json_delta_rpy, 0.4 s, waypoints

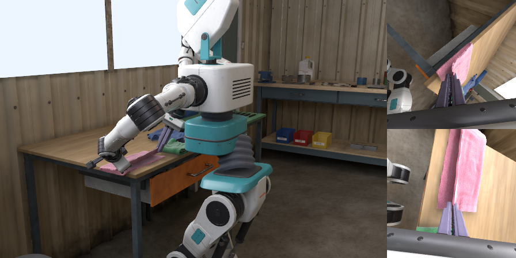R 331 6 839, 35 26 -90, 93 1 37, 3. L 325 258 833, 42 -74 -52, 78 0 63, 3. Base. Camera -670 1351 1303, 51 -83 -22, -85 -52 0

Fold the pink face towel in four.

{"right": {"position": {"x": -3.0, "y": -0.2, "z": -5.9}, "rotation": {"roll": -0.2, "pitch": -0.5, "yaw": 0.1}, "grip": 0.04}, "left": {"position": {"x": -3.7, "y": 0.1, "z": -8.1}, "rotation": {"roll": 0.1, "pitch": -1.1, "yaw": 0.0}, "grip": 0.04}}
